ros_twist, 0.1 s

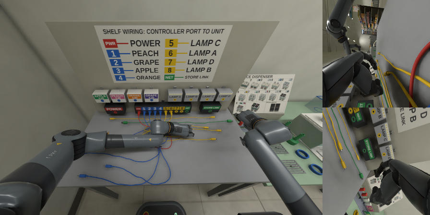R 481 -465 142, 26 -53 -81, 96 22 17, 16, tips 17 24 107, 26 68 109, 6 44 75, -13 41 67. L 516 -171 38, 59 -48 -65, 45 86 -22, 16, tips 18 -24 108, 26 -69 109, 6 -44 75, -13 -40 66. Base. Camera 132 -2 616, 71 -2 -70, -3 -100 0

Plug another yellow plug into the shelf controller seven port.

right_twist: {linear: {x: 0.000, y: 0.000, z: 0.000}, angular: {x: 0.00, y: 0.00, z: 0.00}}
right_gripper: {position: 0.016}
right_thumb: {thumb_x: 0.000, thumb_y: 0.000, thumb_z: 0.000}
right_index: {index_x: 0.000, index_y: 0.000, index_z: 0.000}
right_middle: {middle_x: 0.000, middle_y: 0.000, middle_z: 0.000}
right_ring: {ring_x: 0.000, ring_y: 0.000, ring_z: 0.000}
left_twist: {linear: {x: 0.005, y: 0.002, z: -0.007}, angular: {x: 0.00, y: 0.01, z: -0.21}}
left_gripper: {position: 0.016}
left_thumb: {thumb_x: 0.000, thumb_y: 0.000, thumb_z: 0.000}
left_index: {index_x: 0.000, index_y: 0.000, index_z: 0.000}
left_middle: {middle_x: 0.000, middle_y: 0.000, middle_z: 0.000}
left_ring: {ring_x: 0.000, ring_y: 0.000, ring_z: 0.000}
cmd_vel: {linear: {x: 0.000, y: 0.000}, angular: {z: 0.00}}
